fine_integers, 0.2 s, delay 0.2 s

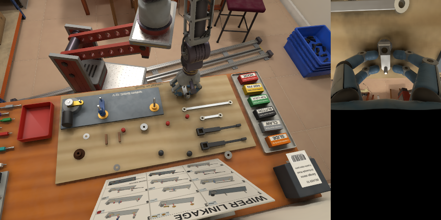R 478 -347 806, 0 0 -100, -96 -30 0, 29, tips 18 -22 130, 18 22 130, -18 22 130, -18 -22 130. Base. Camera 405 -814 1508, 0 46 -89, 99 11 5
47772,-34650,80611,-25269,18621,60,2865,1844,-2226,13023,1842,2239,13014,-1842,2203,13027,-1842,-2246,13024,0,0,0

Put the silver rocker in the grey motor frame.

47784,-34645,80590,-25272,18624,43,1844,1844,-1724,13023,1842,1682,13015,-1842,1600,13026,-1842,-1643,13023,13,9,0
